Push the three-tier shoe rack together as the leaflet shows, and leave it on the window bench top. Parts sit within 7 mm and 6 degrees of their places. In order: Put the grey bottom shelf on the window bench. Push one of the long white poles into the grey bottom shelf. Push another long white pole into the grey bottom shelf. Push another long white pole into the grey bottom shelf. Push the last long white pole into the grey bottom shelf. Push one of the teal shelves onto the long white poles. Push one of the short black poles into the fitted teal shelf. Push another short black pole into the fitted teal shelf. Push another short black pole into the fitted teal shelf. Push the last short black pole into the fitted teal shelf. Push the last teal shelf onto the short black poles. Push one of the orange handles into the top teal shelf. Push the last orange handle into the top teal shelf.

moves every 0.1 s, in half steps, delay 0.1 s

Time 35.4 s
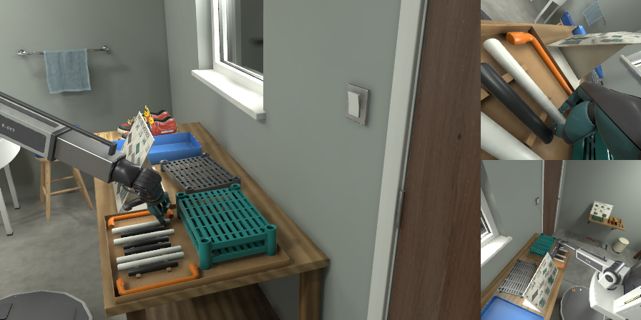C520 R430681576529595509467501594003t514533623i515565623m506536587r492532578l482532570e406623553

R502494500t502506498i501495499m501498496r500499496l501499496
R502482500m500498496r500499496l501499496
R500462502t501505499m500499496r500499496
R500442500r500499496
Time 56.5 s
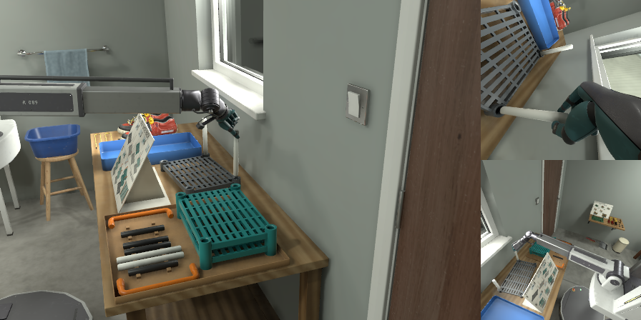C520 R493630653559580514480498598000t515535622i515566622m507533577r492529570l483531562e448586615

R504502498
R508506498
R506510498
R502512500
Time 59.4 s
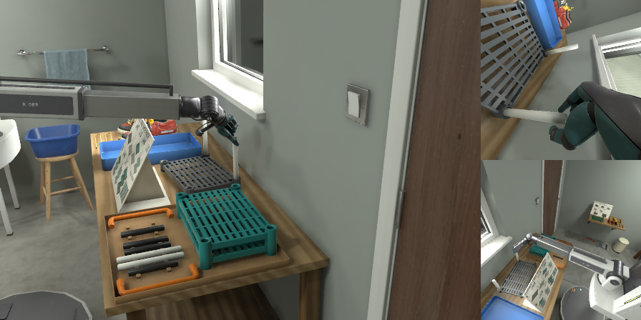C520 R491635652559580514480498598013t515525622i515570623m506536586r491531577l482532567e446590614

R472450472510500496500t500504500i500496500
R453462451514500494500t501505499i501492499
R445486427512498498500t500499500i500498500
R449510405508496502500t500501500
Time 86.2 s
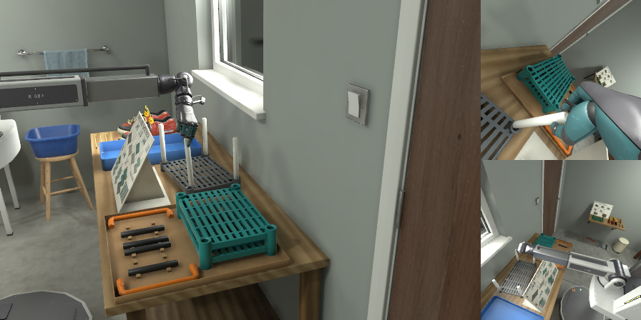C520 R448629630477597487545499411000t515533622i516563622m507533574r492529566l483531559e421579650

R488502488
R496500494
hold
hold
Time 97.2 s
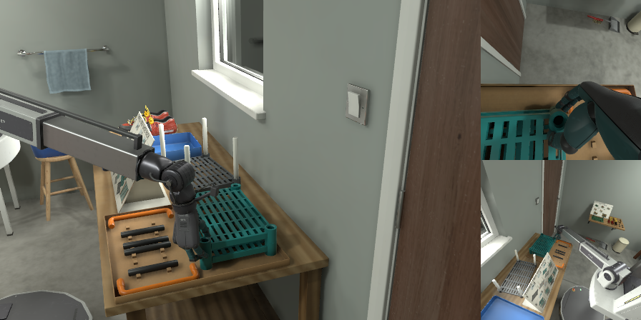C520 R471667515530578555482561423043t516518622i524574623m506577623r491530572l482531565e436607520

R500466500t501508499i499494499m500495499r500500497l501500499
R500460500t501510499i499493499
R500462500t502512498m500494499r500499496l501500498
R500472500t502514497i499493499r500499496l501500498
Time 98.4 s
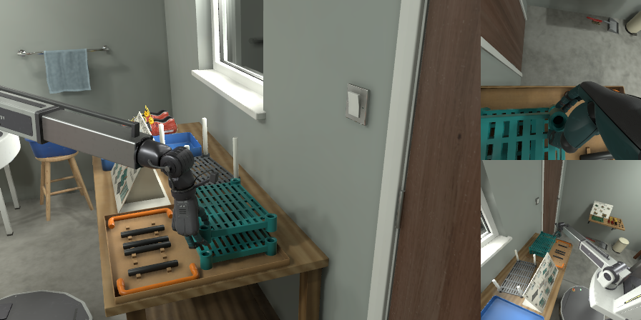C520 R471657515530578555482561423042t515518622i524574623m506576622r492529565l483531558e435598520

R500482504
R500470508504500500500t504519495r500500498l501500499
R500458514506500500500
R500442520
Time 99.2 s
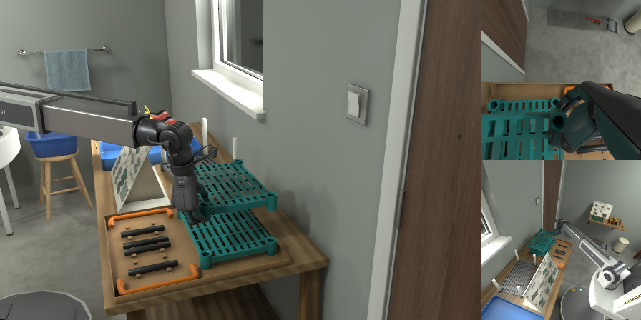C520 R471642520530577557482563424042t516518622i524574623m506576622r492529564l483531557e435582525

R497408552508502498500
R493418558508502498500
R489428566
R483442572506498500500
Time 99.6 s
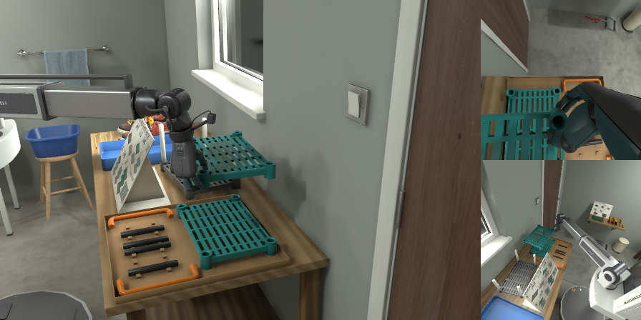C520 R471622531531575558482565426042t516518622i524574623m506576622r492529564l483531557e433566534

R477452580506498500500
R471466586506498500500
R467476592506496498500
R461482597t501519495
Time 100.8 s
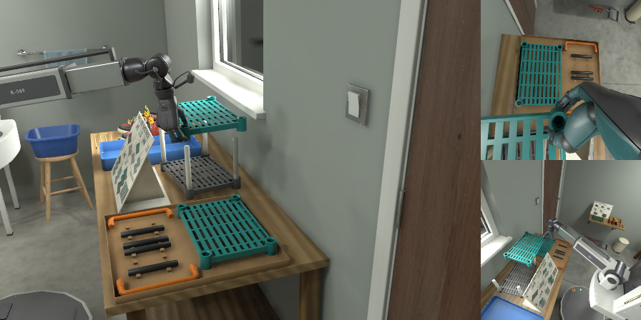C520 R452606590529573562485567427042t515518622i524574623m506576622r492529564l483531557e413555584

R489518600504494500500
R491522594502496500500
R493528584502496500500
R495530570
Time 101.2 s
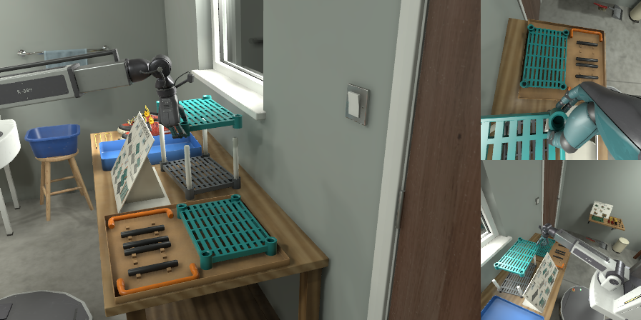C520 R448611615526574562488567426042t515518622i524574623m506576622r492529564l483531557e411559602

R497530554504496500500
R496528538
R498524524
R498518510
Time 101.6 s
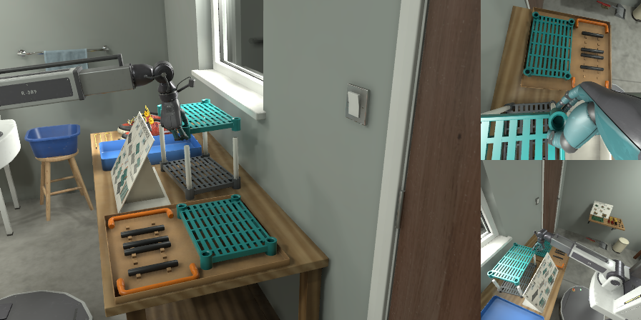C520 R447618628525574563490566426042t516518622i524574623m506576622r492529564l483531557e410565613

R500512502
R500506498
hold
hold
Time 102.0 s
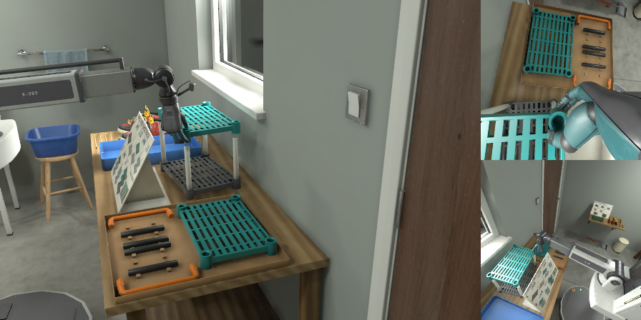C520 R447621630525574563490567426042t516518622i524574623m506576622r492529564l483531557e410567614

hold
hold
hold
R502498498502500500500
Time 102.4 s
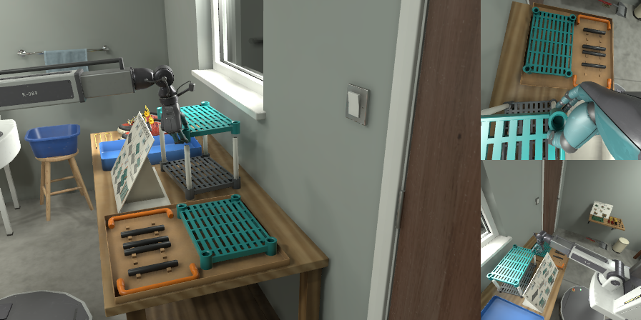C520 R447621630525574563490567426042t516518622i524574623m506576622r492529564l483531557e410567614

hold
hold
R500500496
hold
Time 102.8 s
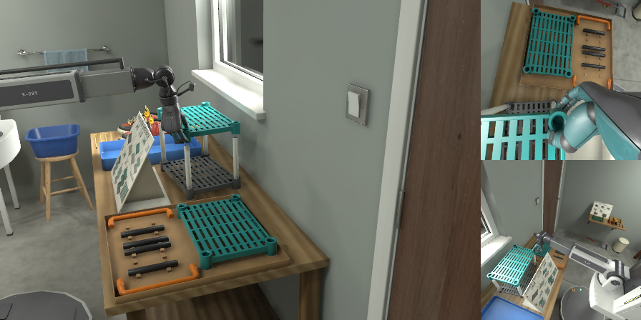C520 R447621629524574563490566426042t516518622i524574623m506576622r492529564l483531557e410567614

hold
R502504500
R500508500502498500500
R500510500502496498500
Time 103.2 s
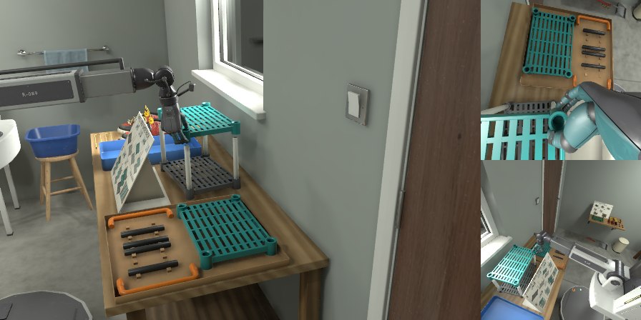C520 R447621629524574563490566426042t516518622i524574623m506576622r492529564l483531557e410568614

R500510498502496498500
R500510498
R500512498500498500500
R500514500
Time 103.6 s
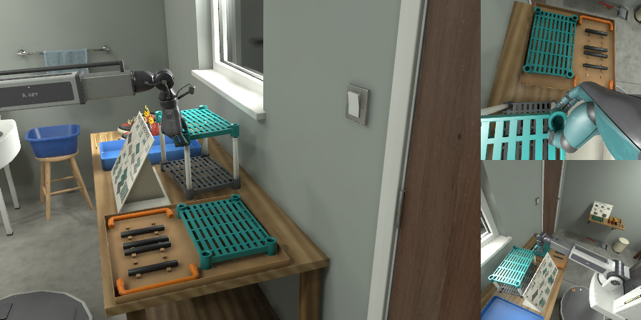C520 R447624629523574563492566425042t516518622i524574623m506576622r492529564l483531557e409570614

R502516500500500500500
R502516498
R500514498
R500508498
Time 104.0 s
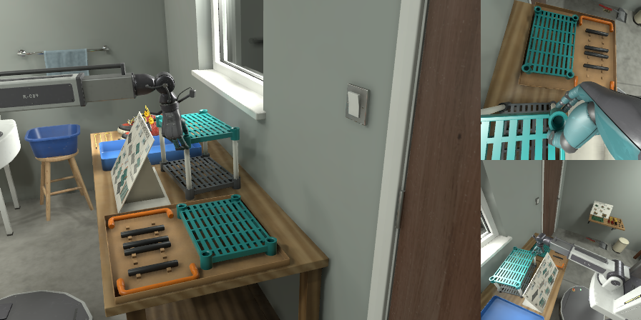C520 R447627629523576561493564424041t516518622i524574623m506576622r492529564l483531557e410573615

hold
hold
hold
hold
R500506498
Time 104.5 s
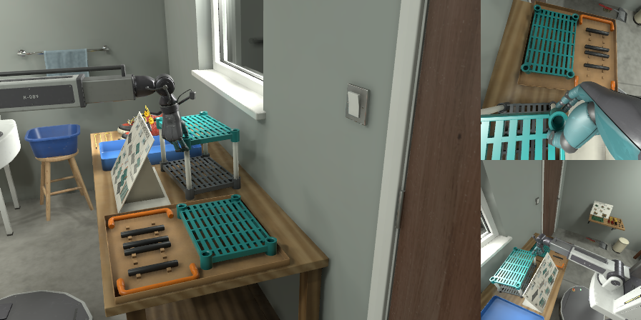C520 R447629629523576561493564424042t516518622i524574623m506576622r492529564l483531557e409574615

R500514498t503514497i499492499m500493499
R502512498t501505500i500497500m500498500
R502508498t500499500i500501500m500501500r500500499l500500501
Rr500500501l500500501
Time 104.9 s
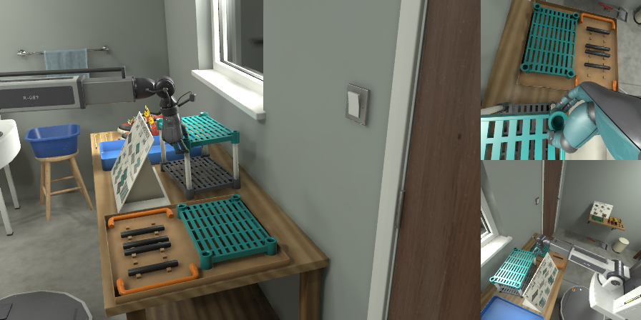C520 R447631629523575561493564424042t516517622i524574623m506576622r492529564l483531557e409575615

R500502500t500501499i500502500m500502500r499500500l501500500
R502496500t500501500i500502500m500502500r499500500l501500500
R502488500t500499500i500503500m500504500r500500499
R502472498i500503500
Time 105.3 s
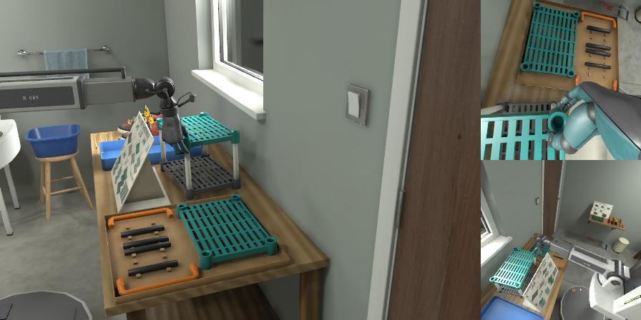C520 R447631629523575562493565424046t516515622i524575623m506577622r492529565l483531557e409575615

R500456498m500502500
R500448498m500499500r500500504l500500506
R502448500t499500500i500501500m500499500r499501509l500500505
R502464500l500501510
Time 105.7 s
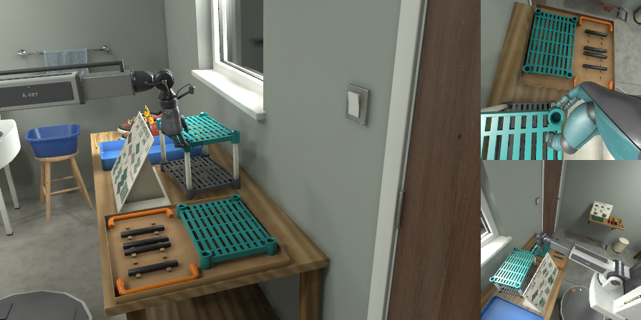C520 R446622629523575562493565424050t516514622i524579623m506580622r493528565l483531558e409568615

R502482500l500501505
Rm500501500r499502505l499502505
Rr500501503l499501504
Rr500501503l500501502
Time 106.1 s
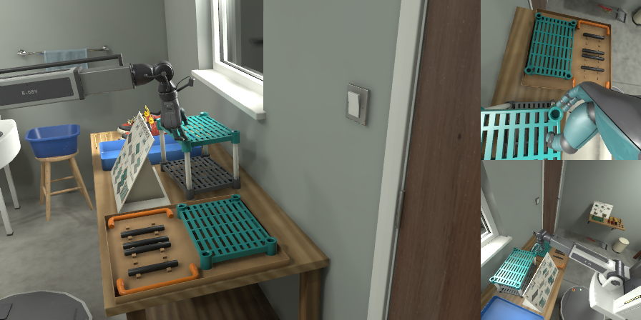C520 R447617629523575562493565424050t515514622i524579623m506580622r492530574l482532566e409564615

Rr500501502l500500504
hold
Rl500500502
Rt500501500i500501500
Rt500498500i499504500m500496500
Rt500491501i497512499m499485494
Rt500482501i495519498m499466480
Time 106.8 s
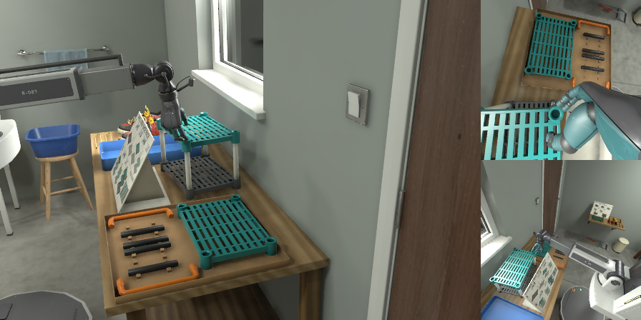C520 R447617629523575562493565424051t515514622i524580623m506580622r491532578l482532570e409564615

Rt500482500i495520496m500464471
Rt500483499i494513497m501474476
hold
Rt500495499m500495492
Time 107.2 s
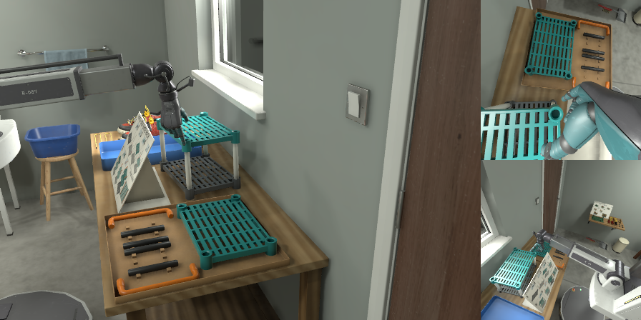C520 R447617629523575562493565424062t515495623i518601620m506542597r491532578l482532570e409564615

Rm500497493
R500500498498498500500t500502500i500499501
R500500490494496502500t500505500i500495501
R502500480486494504500t500508500i499492502
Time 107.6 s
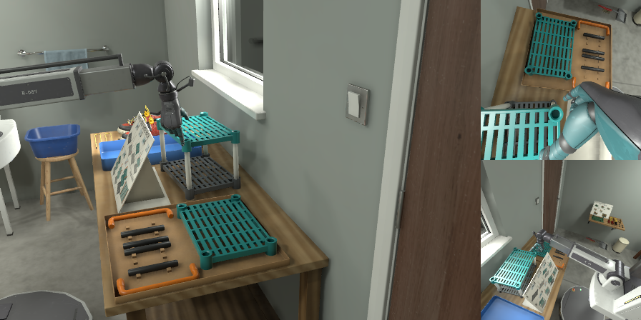C520 R447617629523575562493565424064t515491622i516603619m506537588r491532578l482532570e409564615

R502500466474488506500t500510500i499491502
R499500454462482510500t500511500
R499502446456480513500t500511500i500495501
R501504442452478513500t500511500i500495501
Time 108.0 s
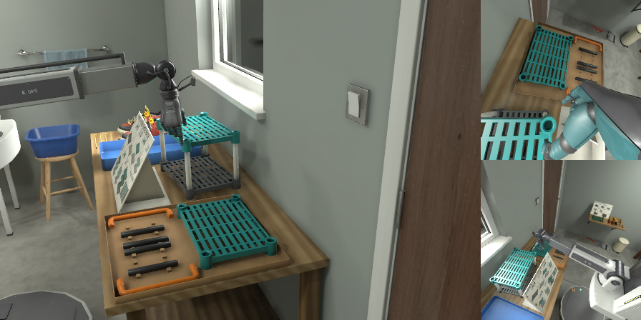C520 R446618622514586549497550413049t515501622i515593621m506537587r491532578l482532570e412563616

R499504442450478513500t500509500i500494502
R499504442450478513500t500507500i500492502
R495508440452478513500t500505500i500490501
R491516438456480513500t500504500i500488501
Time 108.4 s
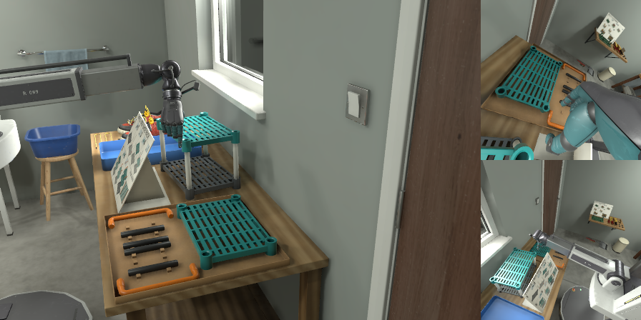C520 R445618610501598522508522403036t515512622i515588622m506537587r491532578l482532570e415566621

R479530432466486508500t500504500i500489500
R467544428480492504500t500504500i500491500
R453558423t500505500
R445568421t500506500i500494500
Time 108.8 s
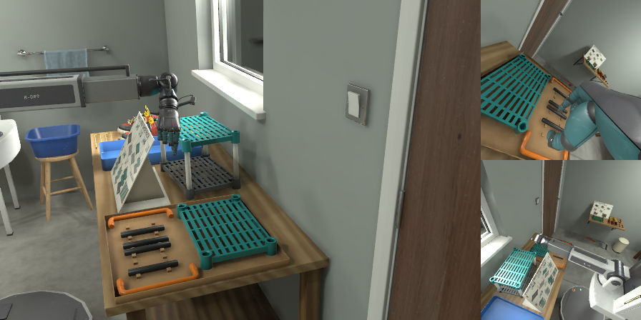C520 R442623596493600494520496402024t515517622i515575623m506537587r491532578l482532570e411575618

R443570421t500507500i500494500
R443570421500502500500t500508500
R441572425502500502500t500504500
R439572433502496508500t500501500i500498500
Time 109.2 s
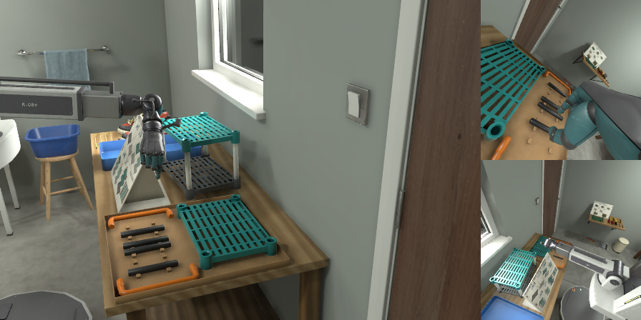C520 R428640576493599493520494402012t515525622i515567623m506537587r491532578l482532570e398588603

R433576443500492516500t500505498i500494499m500499499r500499499l501500500
R429578451498488522500t500502500i499500500m501500500r500499500l501500501
R433580459498488524500t500502500i500501500r500499500
R442578465498488522500m500500501r500501500
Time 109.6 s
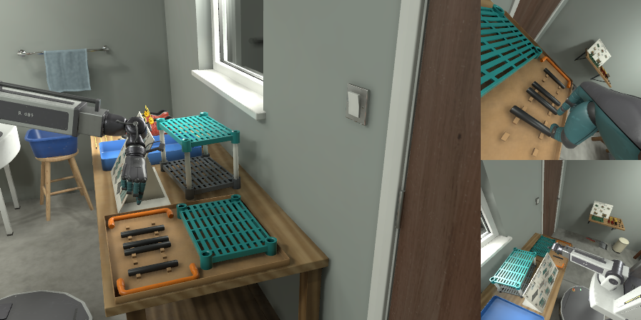C520 R413656564483598493526497404005t515529621i516563622m506536586r491531578l482532570e387601592

R458572475498492516500r500500499
R474566484498494510500
R490548494
R498530498500500502500
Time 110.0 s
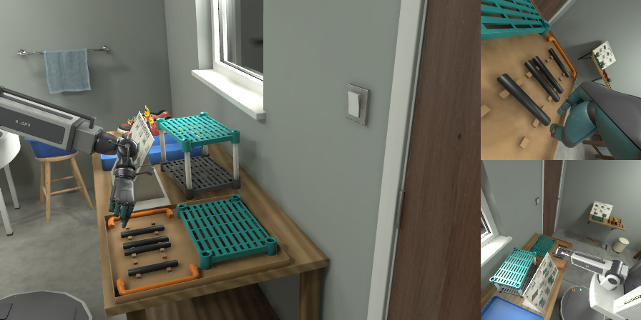C520 R403672558472595490533500406007t515529622i515566623m506536587r492531578l482532571e382614588

R502514500
hold
hold
hold
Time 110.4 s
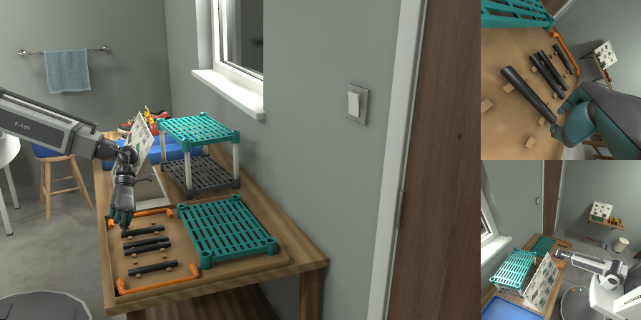C520 R402676558471595490533500406007t515529622i515566623m506536587r492531578l482532570e382617588

hold
R504502498
R508504494500498502500
R508510496
R504516498
R502520500
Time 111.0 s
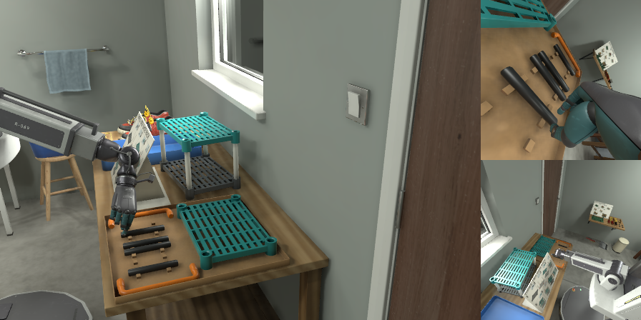C520 R403677557470595490534500406007t515529622i515566623m506536587r492531578l482532570e383618587

R500518500
R502514500
R502510500
hold
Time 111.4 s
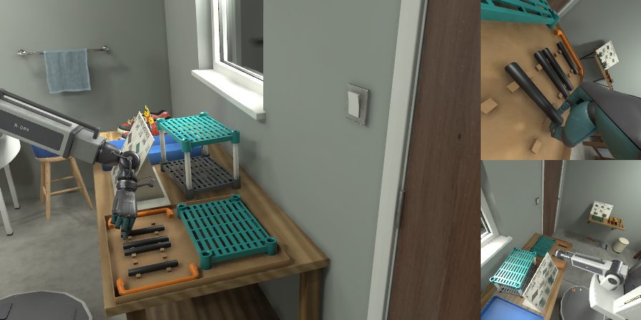C520 R403681557470595490534500406007t515529622i515566623m506536587r492531578l482532570e383621587

Rt501502500i500502500
Rt501505500i500499500
hold
Ri500499500
Rt501506500i500497500
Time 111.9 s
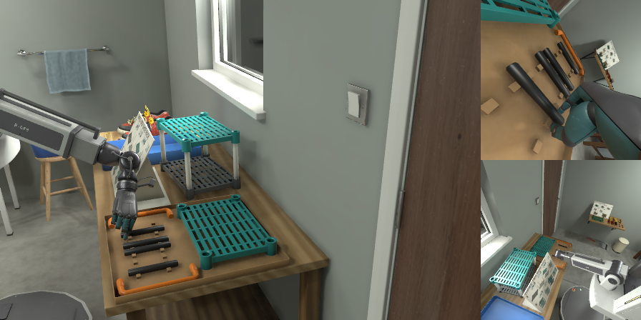C520 R403681557470595490534501406006t514530622i515565623m506536587r492531578l482532570e383621587

hold
Rt501501500i499502500
Rt502504499i500498500m500500498r500500498l500500499
R500504498t502504498m500499496r500499496l501500497
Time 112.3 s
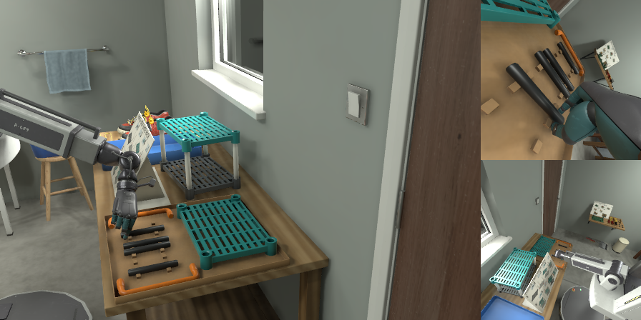C520 R403681557470595490534501406003t514532623i515565623m506536587r492531578l482532570e383621587

R500498498t502506498i501496499m500498496
R502486498m501498496r500499496l501500497
R510464502t501505499m501499496r500499496l501500497
R516444506t500504499
